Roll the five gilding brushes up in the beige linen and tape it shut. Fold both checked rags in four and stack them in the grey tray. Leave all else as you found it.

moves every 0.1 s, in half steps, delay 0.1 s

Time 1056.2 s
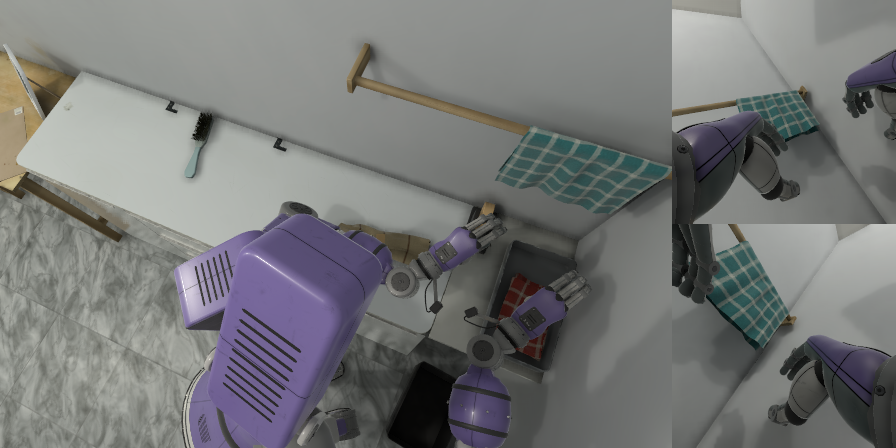C568 R601729302577537552531407521048t515515624i521578625m504578625r487579622e536730200 L568729329582537543469593479048t515485625i521422625m504422625r487421621e456738344

R504500485500504500500 L507500491500502500500e511498502 B500500506
R505500481 L509500484500504500500 B501500508
R508500476500504500500e504494485 L511500482500504500500 B501500510
R508500476500504500500 L511500482500504500500 B501501512
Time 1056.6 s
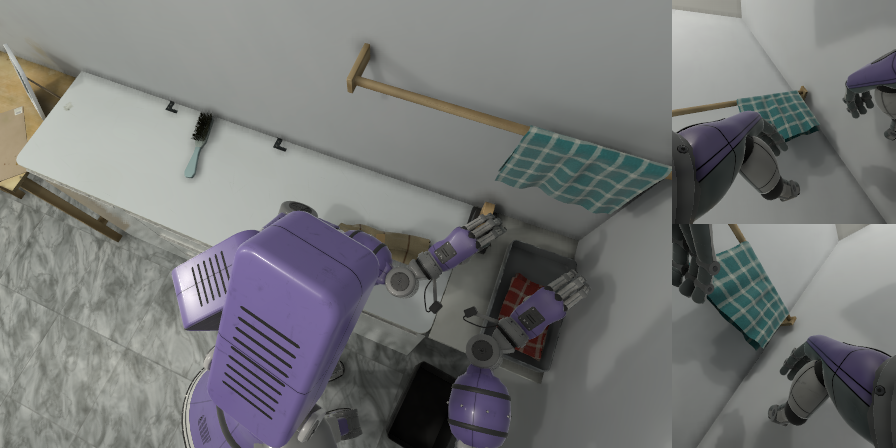C568 R601729302577538552531407521048t515515624i521578625m504578625r487579622e536731199 L568729329582537543469593479048t515485625i521422625m504422625r487421621e456738344

R508498476500504500500 L513500480500506500500 B501501512
R507500472500506500500 L514500477500506500500 B501501513
R509500468500506500500 L516500475500506500500 B501501515
R510502466500506500500 L516500473500506500500 B501501516
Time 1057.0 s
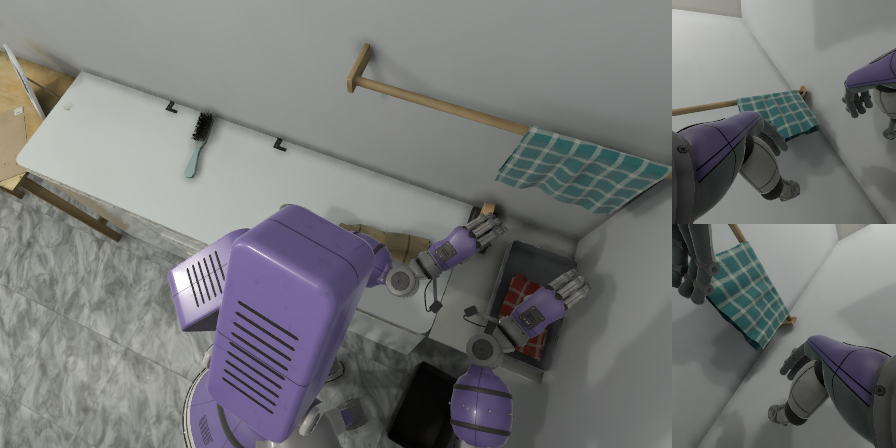C568 R601729302577537552531407521048t515515624i521578625m504578625r487579622e539730199 L568729329582537543469593479048t515485625i521422625m504422625r487421621e455739342

R510500466500506500500 L516500473500506500500 B501501516
R510500464500508500500 L516500473500506500500 B501501516
R512500463500508500500e502496475 L515500471500508500500 B501501516
R512500463500506500500e501494473 L517500471500508500500 B501501517
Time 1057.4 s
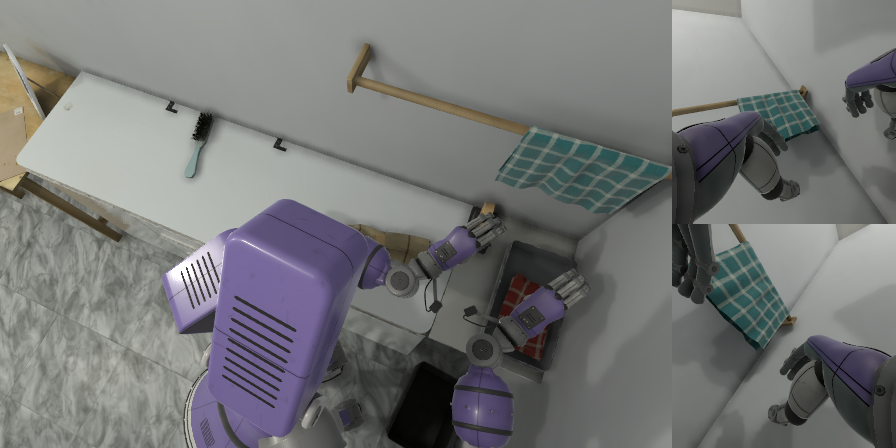C568 R601729302577538552531407521048t515515624i521578625m504578625r487579622e541730198 L568729329582537543469593479048t515485625i521422625m504422625r487421621e454740340

R510500464500506500500e499496474 L517500471500506500500 B501501518
R510500462500508500500e498496474 L517500471500506500500 B501501517
R510502464500506500500 L517502471500508500500 B501501517
R512498465500506500500 L516498473500508500500 B501501516
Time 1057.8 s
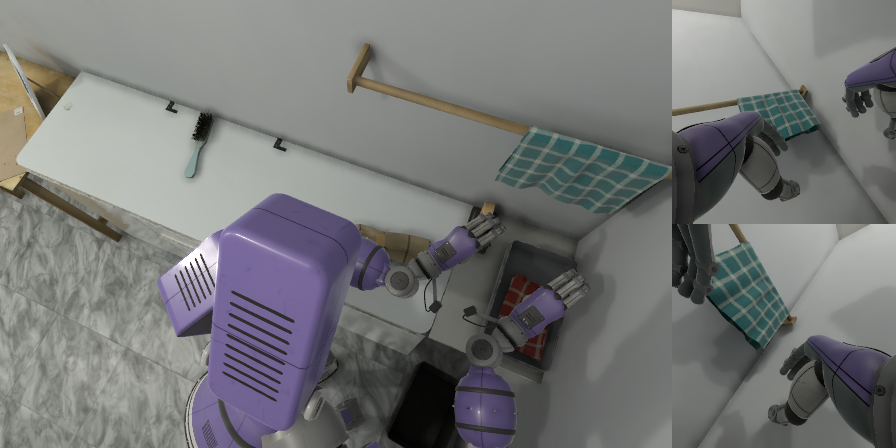C568 R601729302577538552531407521048t515515624i521578625m504578625r487579622e543729198 L568729330582537543469593479048t515485625i521422625m504422625r487421621e453741339

R510500466500506500500 L516500473500506500500 B501501516
R509500468500506500500 L516500475500506500500e517498495 B501500515
R509500470500506500500 L514500475500506500500 B501500515
R509500472502506500500 L512500478500504500500 B501501513
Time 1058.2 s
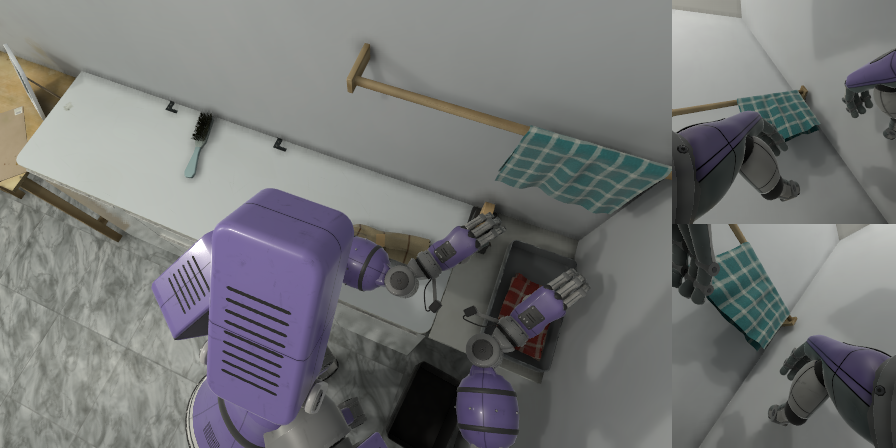C568 R601729303577538552531407521048t515515624i521578625m504578625r487579622e546728198 L567729330582537543469593479048t515485625i521422625m504422625r487421621e452741337

R508502474500506500500 L513500480498504500500 B501501512
R506500477 L511500482500504500500 B500501511
R506500479500504500500 L509500484500504500500 B500501509
R505500483 L508500486500504500500 B500500508
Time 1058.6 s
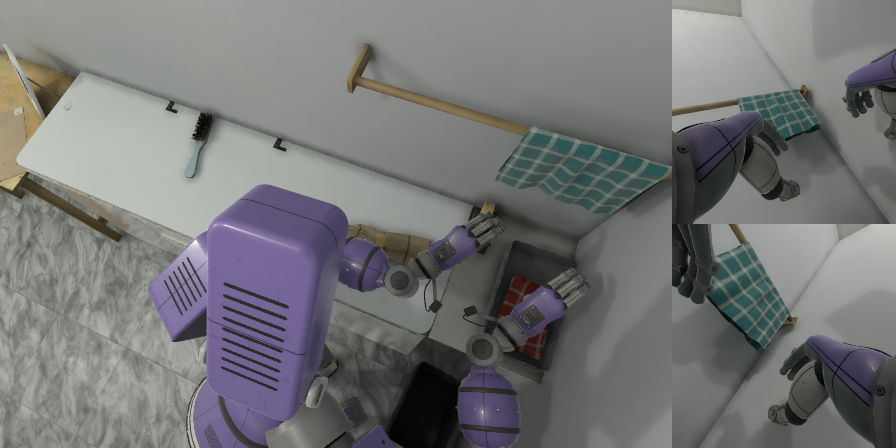C568 R601729303577538552531407521048t515515624i521578625m504578625r487579622e547728198 L567729330582537544469593479048t515485625i521422625m504422625r487421621e452742336

R504500487500502500500 L507500491500504500500 B501500507
R503500491500502500500 L505500493 B501500505
R503500495 L503500495
R502500498 B500500501
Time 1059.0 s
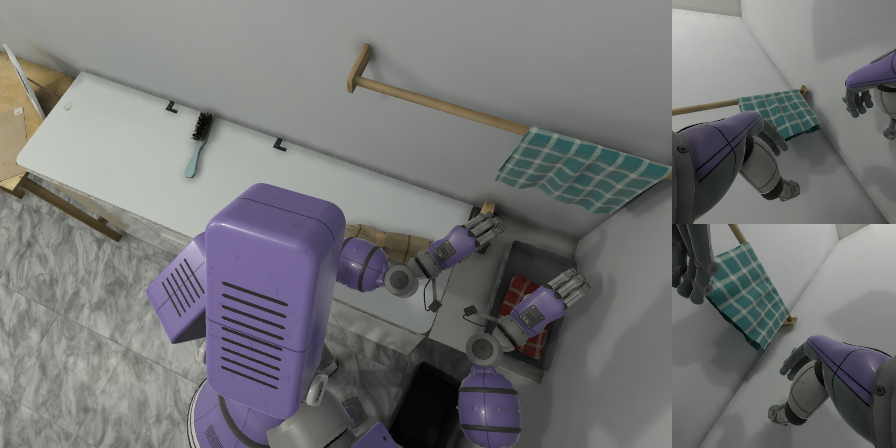C568 R601729303577537552531407521048t515515624i521578625m504578625r487579622e548727198 L567729330582537543469593479048t515485625i521422625m504422625r487421621e452742335

R499500496 L500498498
R499500496 L502500498 B500500502
R501500496500502500500e504494497 L503500495500502500500 B500500502
R503500493 L503500493 B500501503
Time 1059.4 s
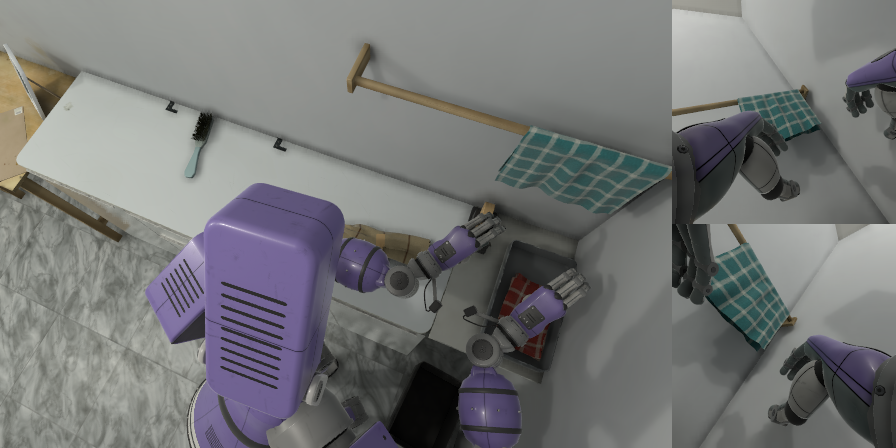C568 R601729303577537552531407521048t515515624i521578625m504578625r487579622e548727198 L567729330582537543469593479048t515485625i521422625m504422625r487421621e452742335

R503500491500502500500 L503500493500502500500 B500501504
R502500489500502500500 L505500493 B500500506
R504500487500502500500 L507500491500502500500 B501500506
R505500485500502500500 L508500486500504500500 B501500506
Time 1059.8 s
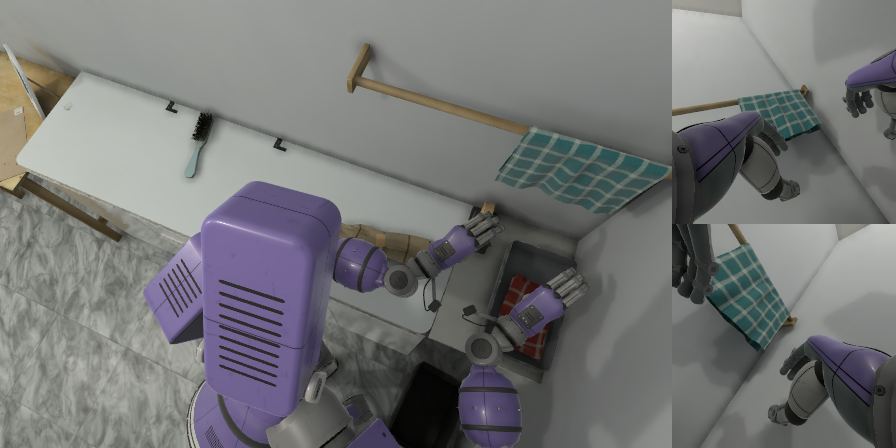C568 R601729303576537552531407521048t515515624i521578625m504578625r487579622e549726198 L567729330582537544469593479048t515485625i521422625m504422625r487421621e451742334

R505502485500504500500 L508500486 B500500507
R505500483 L508500486500502500500 B500501508
R505500481500504500500 L508500486500504500500 B501501508
R505500483500504500500 L508500486500504500500e509496503 B501500508
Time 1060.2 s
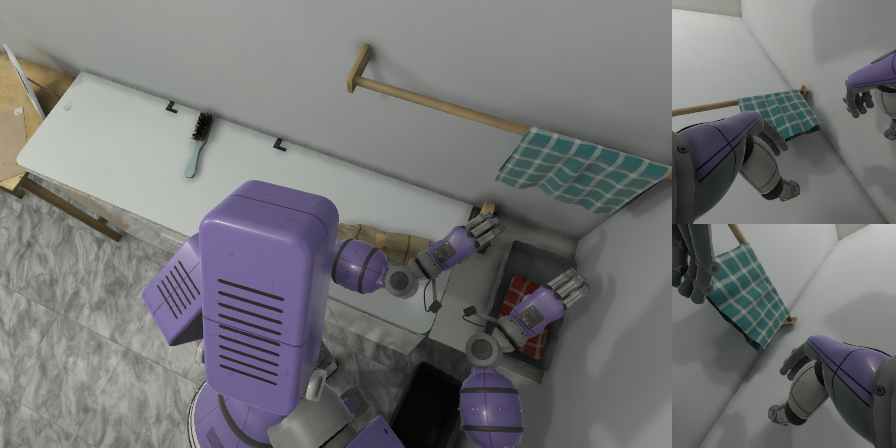C568 R601729303577537552531407521048t515515624i521578625m504578625r487579622e550726198 L567729330582537543469593479048t515485625i521422625m504422625r487421621e451743334

R507500483500504500500 L510502486500504500500 B500500509
R507500481 L509500484 B500501509
R505500481500502500500 L507498484500504500500 B501501509
R503500483500504500500 L508500486 B501501508
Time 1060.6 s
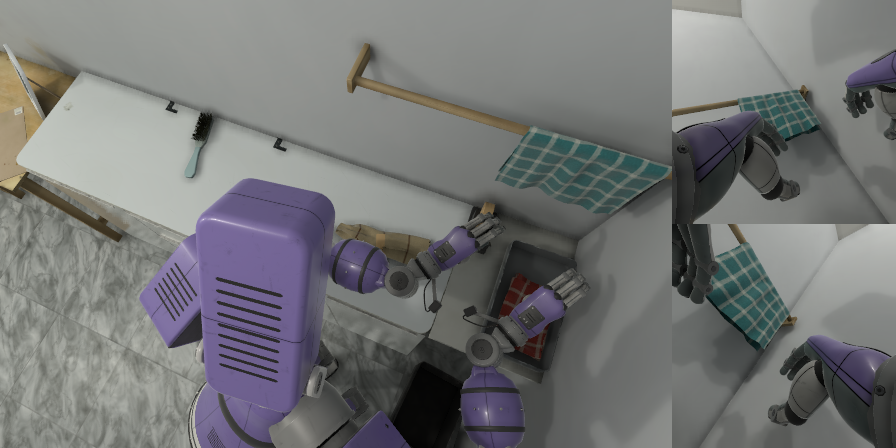C568 R600729303576537553531407521048t515515624i521578625m504578625r487579622e551725197 L567729330582537543469593479048t515485625i521422625m504422625r487421621e451742333

R501502504500500500500 L500502502500498500500 B500500498
hold
hold
hold
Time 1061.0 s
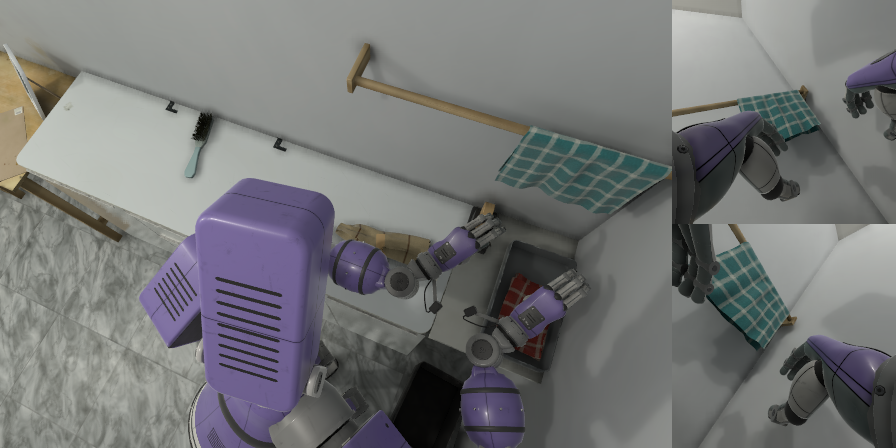C568 R601729303577537552531407521048t515515624i521578625m504578625r487579622e550725197 L567729329582537544470593479048t515485625i521422625m504422625r487421621e451743333

R500500500 L500500500
hold
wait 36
R498500502 L498500502 B500500499
R499498506 L497500507 B500500497
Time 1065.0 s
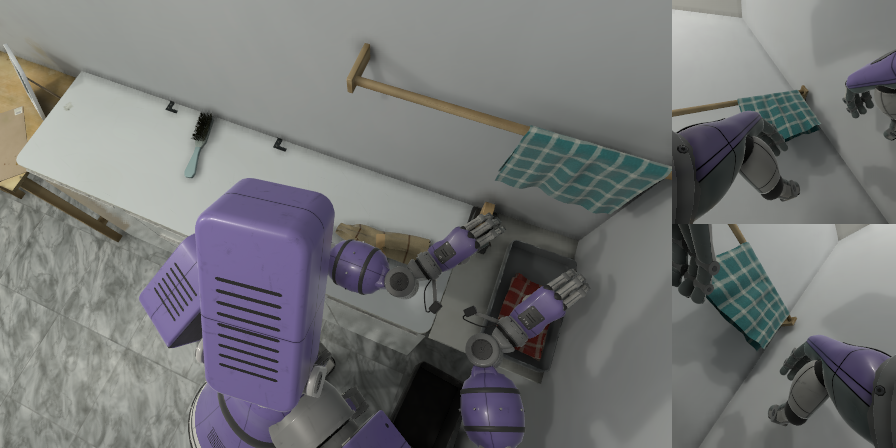C568 R601729303577537552531407521048t515515624i521578625m504578625r487579622e550725197 L567729329582537544469593479048t515485625i521422625m504422625r487421621e451743333

R497498509 L497502507 B500500500
R499500504
hold
B500500499
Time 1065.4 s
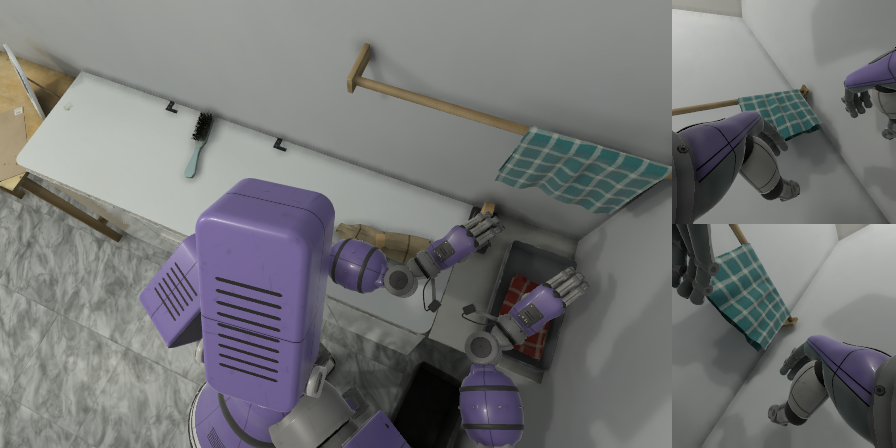C568 R600729304577537552531407521048t515515624i521578625m504578625r487579622e550726198 L567729330582537544469593479048t515485625i521422625m504422625r487421621e450742333

hold
hold
hold
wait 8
R500482502498498502500t500505500i500495500m500495500r500495500 L500482500498496502500t500495500i500505500m500505500r500505500
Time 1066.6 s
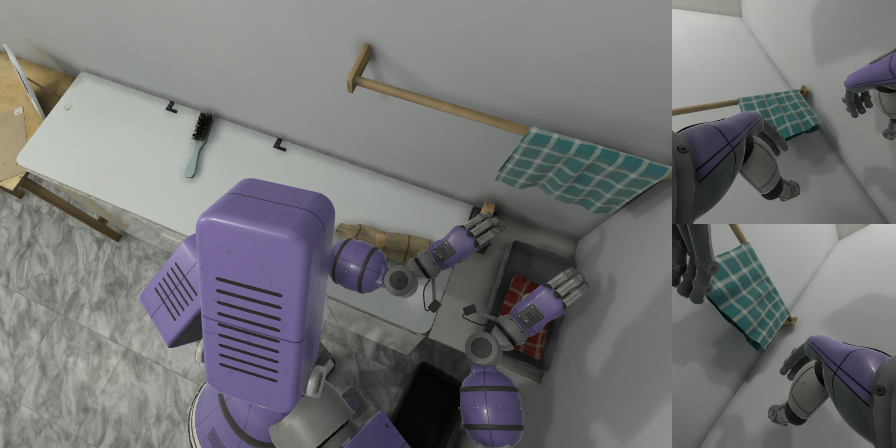C568 R601729303577537552531407521048t515515624i521578625m504578625r487579622e550726198 L567729330582537543469593479048t515485625i521422625m504422625r487421621e450742333

R503462506495496505500t500504500i500498500m500499500 L500462500495494505500i500502500m500502500
R507444507491492508500t500502500m500498500r500498500 L500442502491492508500t500497500i500502500m500502500r500502500
R508430511490490510500t500501500i500499500m500499500r500498500 L500428502490490510500t500498500i500501500m500501500r500502500e537486502
R508420511488490510500t500506499i500495499m500497499r500499500 L502420502488488512500t501493498i500505499m500503499r500501500e549480502
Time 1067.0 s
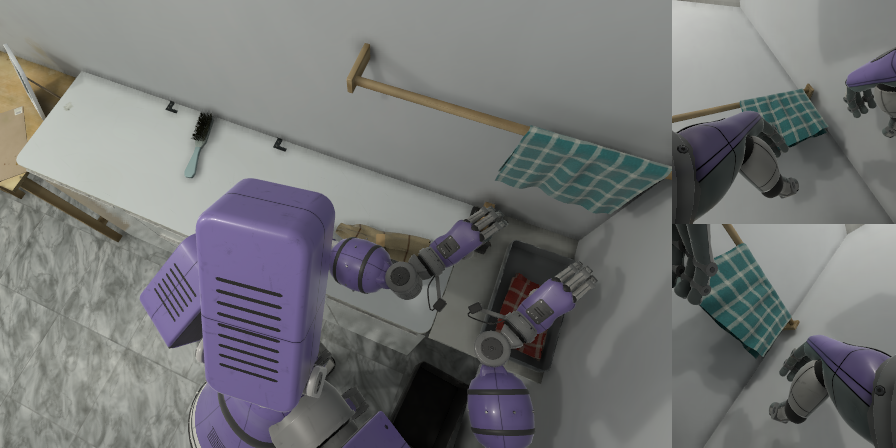C568 R602718305572544554535410528042t515519624i521576625m504575625r487575622e555719197 L567718330577544546466590471041t515481625i521425625m504425625r487425622e456741333

R506422513486490511500t500500501i500499500m500499500 L503422504488488512500t500498500i500501500m500501500e556478496
R509420515486490511500t500505500i500497500m500498500 L503420504488488512500t500493499i500504500m500502500e564474493
R509422515486488513500t500498500i500501500m500501500 L501422504488488512500t500503500i500499500m500501500e567470490
R509420515486488513500t500499500m500499500 L503420504486488513500t500503500e575462487
